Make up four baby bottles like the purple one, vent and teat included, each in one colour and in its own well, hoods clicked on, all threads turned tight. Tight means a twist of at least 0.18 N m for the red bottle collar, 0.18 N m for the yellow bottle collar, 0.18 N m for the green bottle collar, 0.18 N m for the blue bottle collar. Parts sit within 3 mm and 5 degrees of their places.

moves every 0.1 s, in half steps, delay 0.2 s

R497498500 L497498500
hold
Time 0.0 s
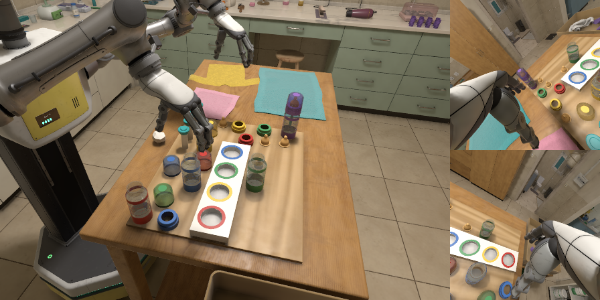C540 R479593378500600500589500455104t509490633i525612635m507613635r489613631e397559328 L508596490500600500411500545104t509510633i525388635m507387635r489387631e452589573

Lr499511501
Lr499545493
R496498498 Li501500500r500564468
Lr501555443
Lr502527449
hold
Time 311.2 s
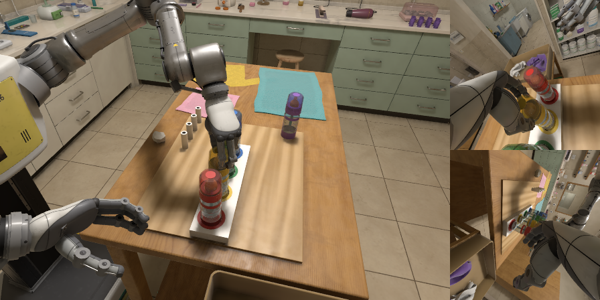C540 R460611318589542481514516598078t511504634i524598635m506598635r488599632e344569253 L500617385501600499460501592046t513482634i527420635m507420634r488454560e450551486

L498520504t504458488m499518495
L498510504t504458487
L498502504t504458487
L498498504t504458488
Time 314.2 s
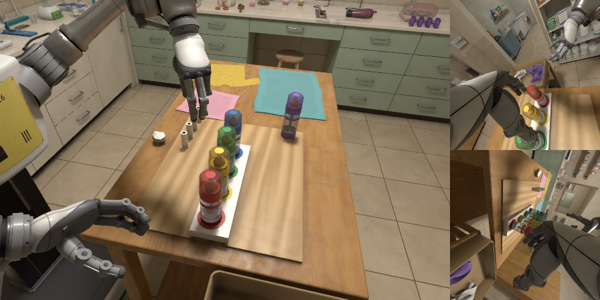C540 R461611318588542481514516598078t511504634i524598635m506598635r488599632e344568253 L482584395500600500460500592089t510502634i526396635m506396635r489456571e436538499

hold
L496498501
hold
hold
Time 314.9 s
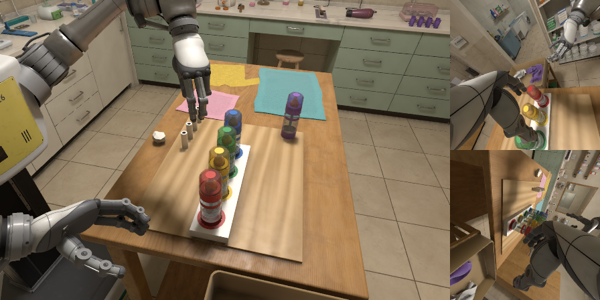C540 R461611318589542481514516598078t511504634i524598635m506598635r488599632e344568253 L482584395500600500460500592089t510502634i526396635m506396635r489456571e436538499

done
